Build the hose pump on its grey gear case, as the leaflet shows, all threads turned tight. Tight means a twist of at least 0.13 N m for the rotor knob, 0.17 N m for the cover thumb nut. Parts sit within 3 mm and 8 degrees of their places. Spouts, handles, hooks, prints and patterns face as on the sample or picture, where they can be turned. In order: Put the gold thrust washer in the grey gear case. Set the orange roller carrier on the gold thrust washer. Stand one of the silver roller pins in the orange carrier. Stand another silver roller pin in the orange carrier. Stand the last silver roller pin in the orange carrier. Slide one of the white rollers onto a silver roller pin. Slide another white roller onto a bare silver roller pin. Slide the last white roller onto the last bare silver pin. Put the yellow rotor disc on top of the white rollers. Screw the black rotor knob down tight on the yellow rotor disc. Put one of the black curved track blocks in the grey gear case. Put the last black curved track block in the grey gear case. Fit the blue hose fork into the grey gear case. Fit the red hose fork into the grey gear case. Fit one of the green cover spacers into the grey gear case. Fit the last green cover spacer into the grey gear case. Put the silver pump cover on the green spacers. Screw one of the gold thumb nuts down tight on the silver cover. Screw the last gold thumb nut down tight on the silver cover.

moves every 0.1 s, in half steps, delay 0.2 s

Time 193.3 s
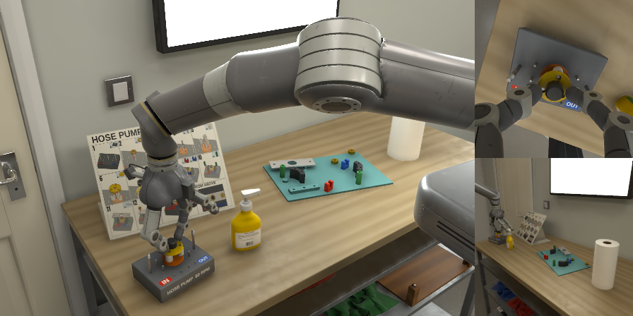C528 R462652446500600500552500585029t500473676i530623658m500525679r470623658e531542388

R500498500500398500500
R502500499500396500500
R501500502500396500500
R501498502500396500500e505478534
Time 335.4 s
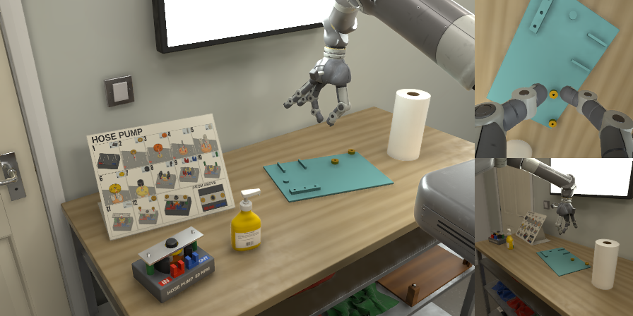C528 R565631563493599492430501572015t500479675i530624658m500518678r470622660e563528476

R528590536507500496500
R516588521507500496500
R508578508507500496500
R501564502
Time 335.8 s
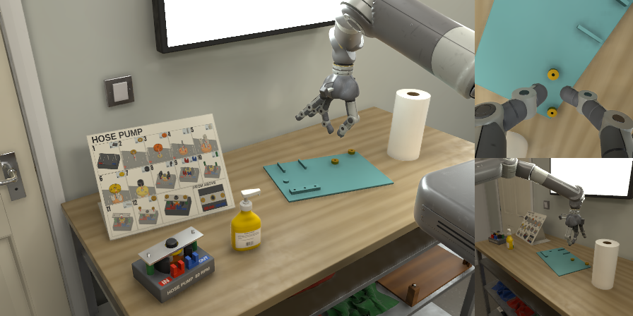C528 R575648575498600497430501572015t500479675i530624658m500518678r470622660e567541486

R498548501504500499500
R500524500
hold
hold
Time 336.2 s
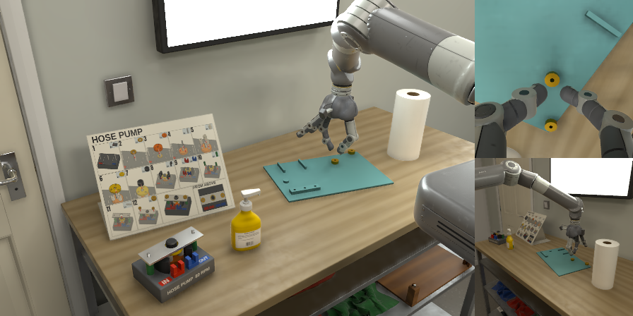C528 R576662576500600499430500572016t500479675i530624658m500518678r470622660e566549488

hold
hold
R500514500
R500528500e497522503
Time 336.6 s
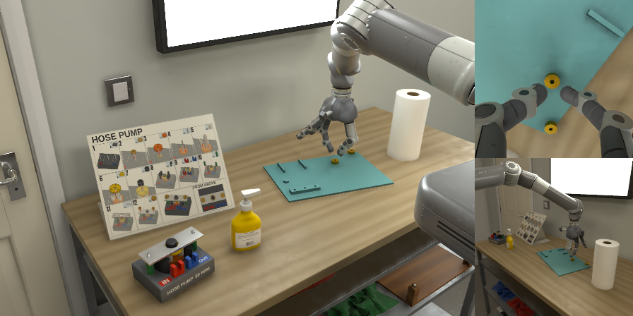C528 R576663576500600500430500572016t500479675i530624658m500518678r470622660e566549488

R500530500e495526503
R498522501e496518501
R500512500e501508502
hold
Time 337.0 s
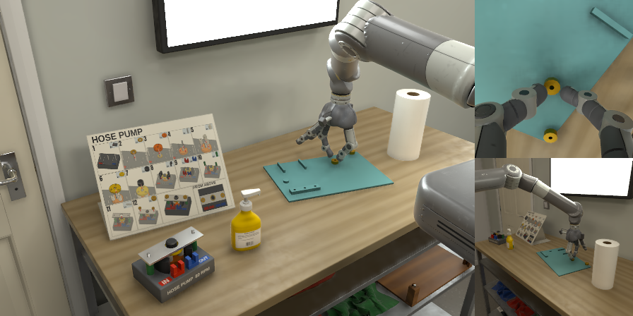C528 R576668576500600500430500572016t500479675i530624658m500518678r470622660e566553489

hold
hold
hold
Rt500504500m500496500r500503497
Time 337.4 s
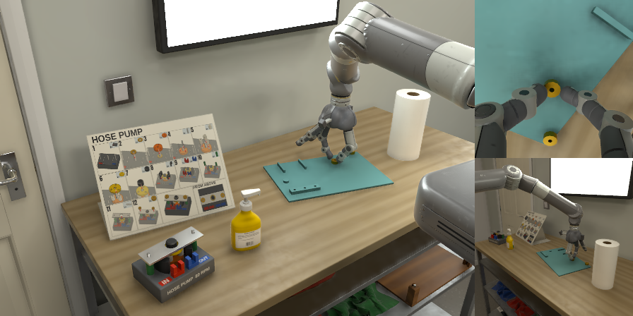C528 R576669576500600500430500572016t500479675i530624658m500518678r470622660e566554489

R500500500
Rt500504500m500495500
Rt500504500m500500501
Rt500504500m500501500
Rt500504500
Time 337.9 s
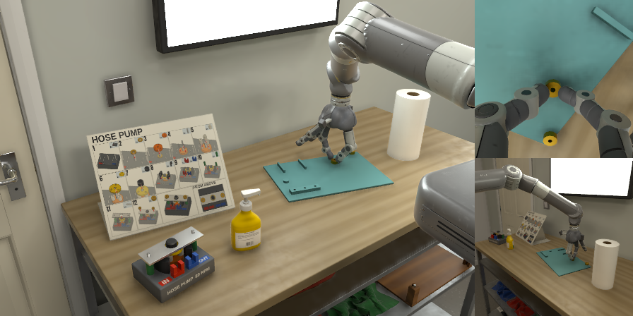C528 R576669576500600500430500572010t500482676i530624658m500516678r470621661e566554489

Rt500505500
Rt500505500
Rt500505500
Rt500503499m500493498
Rt500507497i500497502m500486495r500501499
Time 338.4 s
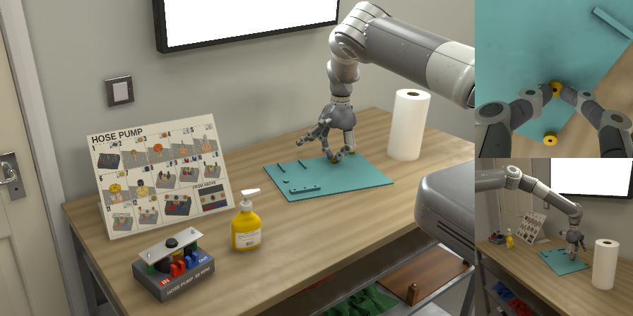C528 R576669576500600500430500572008t500487676i530624658m500518679r470621661e566554489

Rt500511495i500493506m500480492r500496503
Ri500491507r500493505
Ri500493505r500493505
Ri500495504r500497502
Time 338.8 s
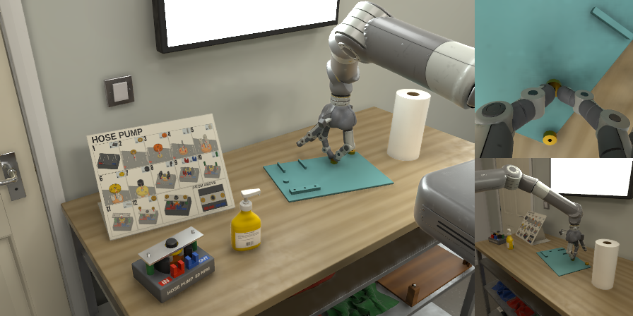C528 R576669576500600500430500572001t500489675i530618663m500514677r470618663e566554489

Ri500498501r500499500
hold
R502498499i500499500
R502484499i500495503
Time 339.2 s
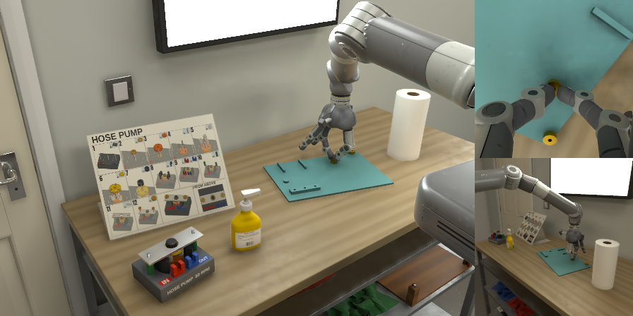C528 R576669576500600500430500572001t500489675i530609670m500514677r470606672e566554489

R500464500t500510495i500493504r500505497
R498448501
R498438499
R500424500i500497501
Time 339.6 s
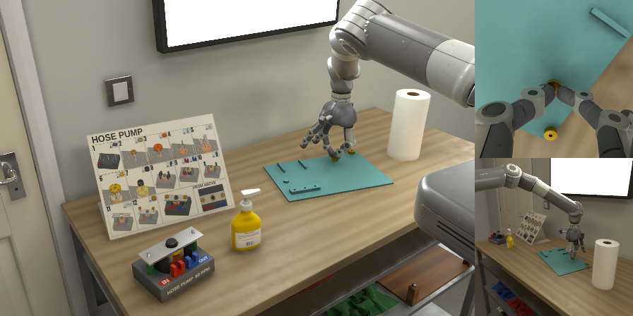C528 R576666576500600500430500572001t500489676i530606671m500514677r470602674e566551488

R497412497e497454482
R494402491i500497501
R487400483i500496502
R476404471
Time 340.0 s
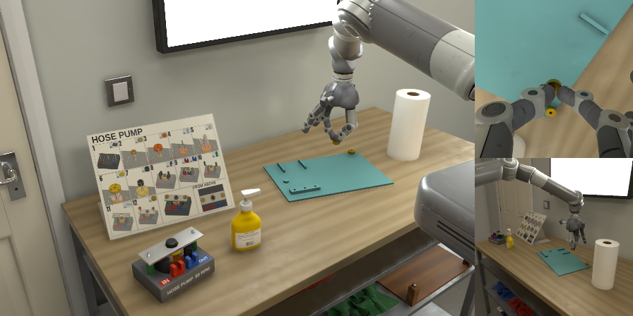C528 R576649576499600501430499572001t500489675i530599674m500514678r470607671e565541485

R465414456498498499500
R451430443e473450439
R440448431e465458431
R434466425e466462426
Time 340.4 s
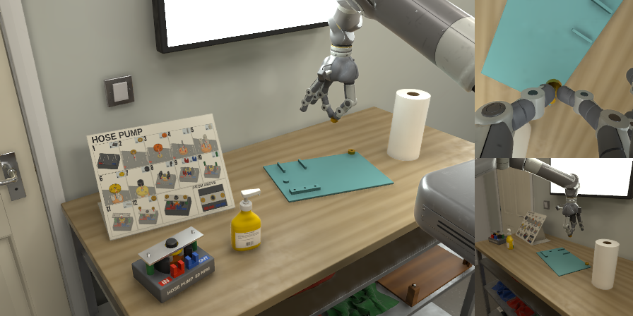C528 R571628570500600501430499571001t500489675i530596676m500514678r470607671e563527476

R432480419e468466426
R432492417e470474427
R432498419e472480429
R432500419e475482430
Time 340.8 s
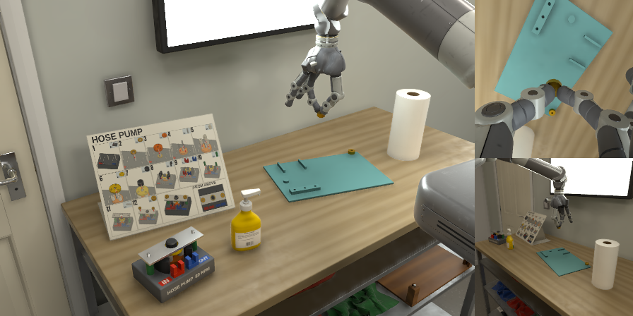C528 R556619554500600500430500571001t500489675i530595676m500514678r470607671e556518460

R430500417e479484431
R432500417500498500500e481486431
R432500419e484490432
R432500419e485492436
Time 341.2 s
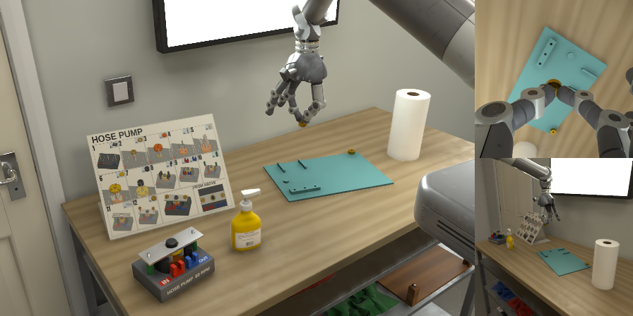C528 R541619536500600500430500571001t500489675i530595676m500514678r470607671e550513444

R432500419e487494437
R432500419e490496439
R432500419e490500441
R432500419e493502442
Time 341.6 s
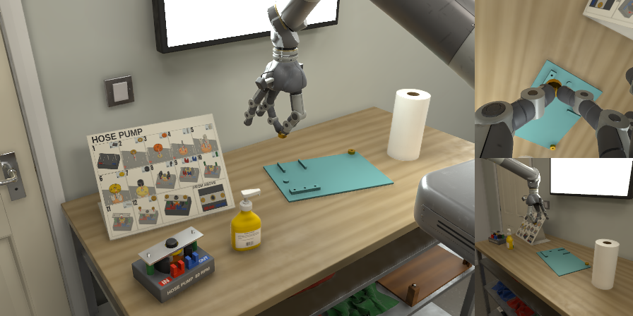C528 R525619518500600501429499571001t500489675i530595676m500514678r470607671e546511429

R432500417498498501500e493504444
R432500417e493506444
R432500419e494508446
R432500419
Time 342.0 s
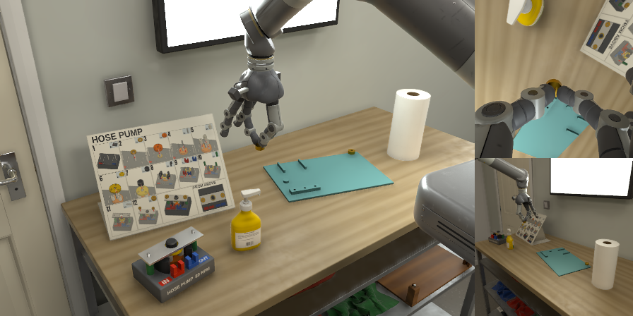C528 R510619500500600500429500570001t500489675i530595676m500514678r470607671e544512416

R432500419
R434504418
R435510420e490524455
R435522422
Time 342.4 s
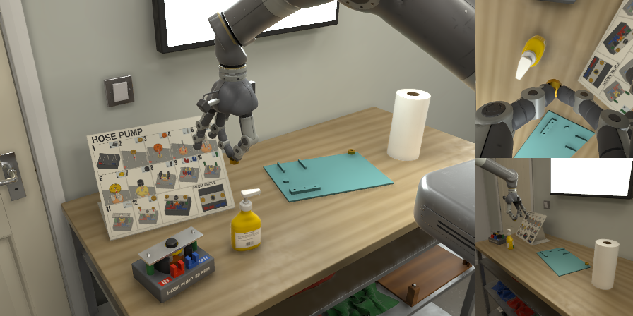C528 R494619482500600500429500570001t500489675i530595676m500514678r470607671e543514404

R436536426
R445554436
R459568449
R472572466e479546483
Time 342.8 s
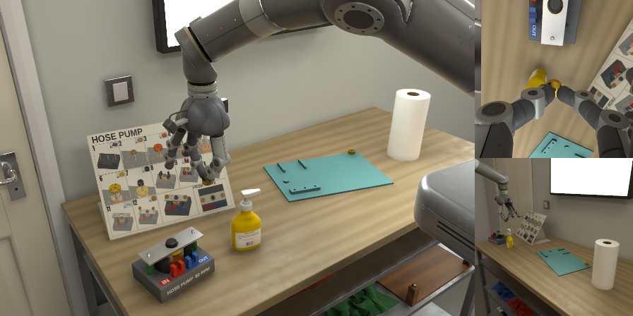C528 R480624465500600500429500570001t500489675i530595676m500514678r470608671e540520395

R485564481501498502500e481542491
R494554493e487530497
R499538498e490520501
hold
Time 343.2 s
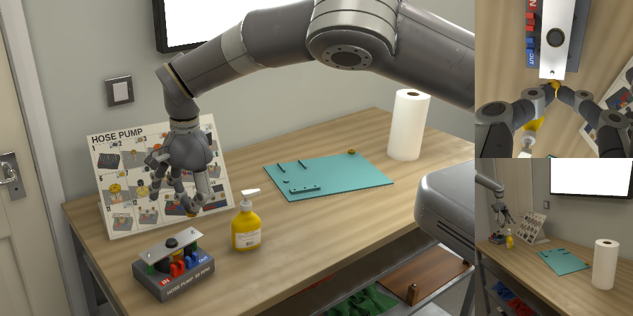C528 R472639457501600500428500570001t500489675i530595676m500514678r470607671e535530392

R502502501
hold
R500500500
R500502500
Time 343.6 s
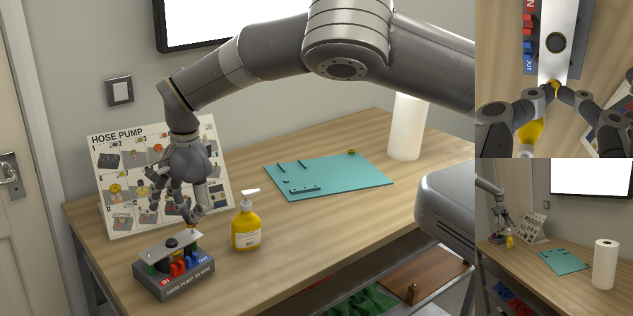C528 R472644457500600500428500569001t500489675i530595676m500514678r470607671e534533392

R501504498
R503506497
R503508497
R502510499
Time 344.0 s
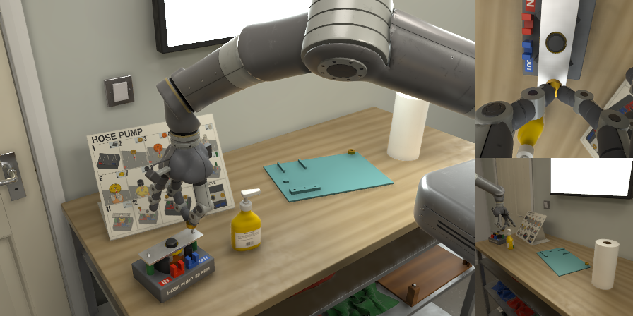C528 R472645457500600500428500569001t500489675i530595676m500514678r470607671e534533392

R500512500
hold
R500502500
R500500500
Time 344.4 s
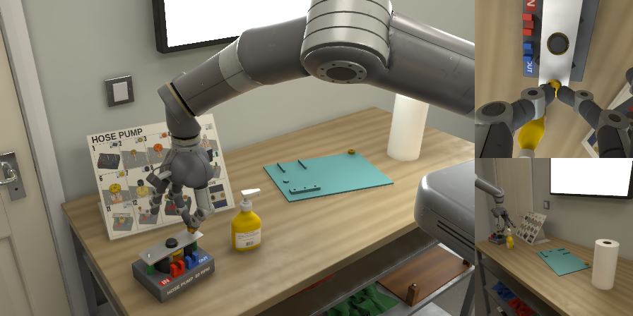C528 R473647456500600500428500569001t500489675i530595676m500514678r470607671e533534392

hold
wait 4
R500500500500516500500
R498500501500534500500
R500502500500554500500
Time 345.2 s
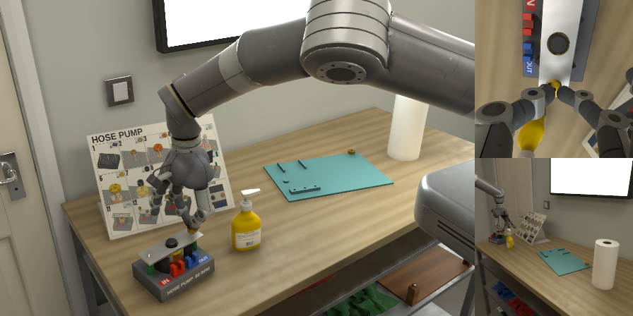C528 R473647456500600500429500571001t500490675i530595676m500514678r470607671e533534392

R500502500500572500500
R500502500500580500500e495534474
R500502500500580500500
R500502500500580500500
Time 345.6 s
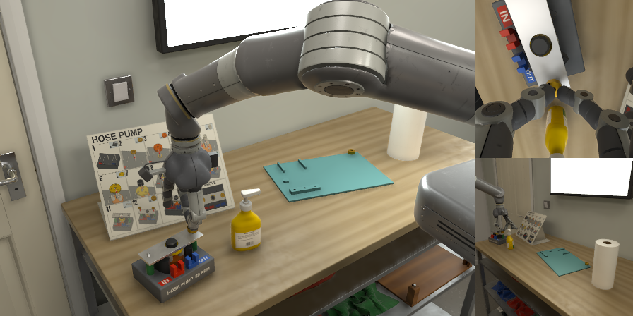C528 R473647456500600500468500595001t500489675i530595676m500514678r470607671e532537389

R500502500500574500500e496536478
R500500500500546500500
hold
hold
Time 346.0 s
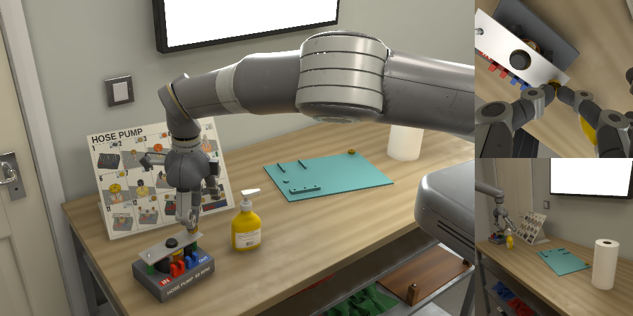C528 R473647457500600500523500597001t500489675i530595676m500514678r470607671e531545384

hold
R501496502500496500500t500508496i500502499m500485493r500502499
R501492502500492500500t500502498i500514492m500491496r500505496
R501492502500486500500t500495500i500523486m500499499r500514489
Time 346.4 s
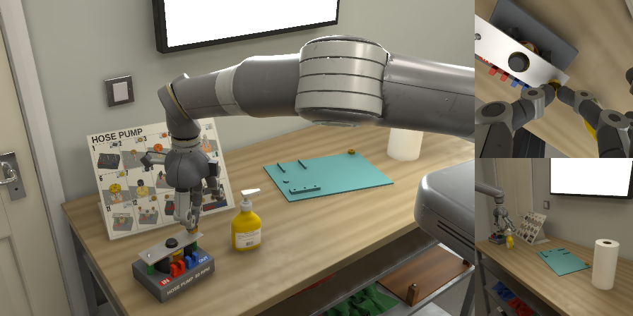C528 R473647457500600500525500597001t500489675i530595676m500514678r470608671e531546384

R500492500500476500500t500493501i500521486m500502501
R502498499500444500500i500515488m500505502
R500502500500412500500i500509492e506464521
R501500502500396500500t500498500
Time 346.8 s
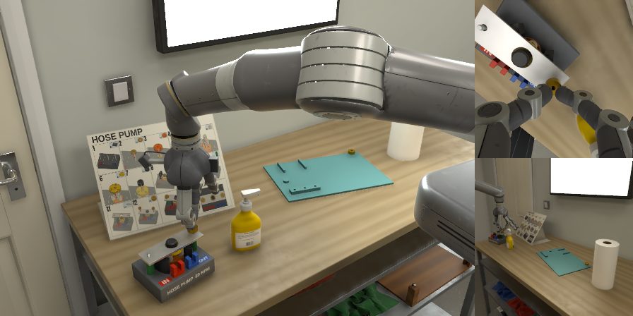C528 R473646457500600500509500600005t500485675i530617663m500513677r470616664e531544385

R500498500500392500500i500502498r500505496e508460529
R500498500500392500500i500501500
R499500498500394500500r500505496e506466531
R500498500500394500500r500504496
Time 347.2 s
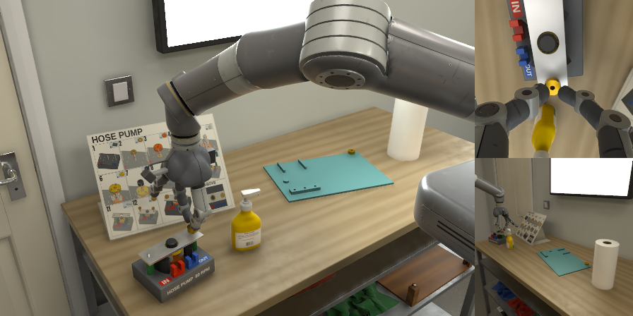C528 R473646457500600500435500576010t500482676i530624657m500515678r470620662e533535391

R499500498500394500500
R502500499500394500500e510468537
R502498499500394500500
R502498499500394500500e510474537
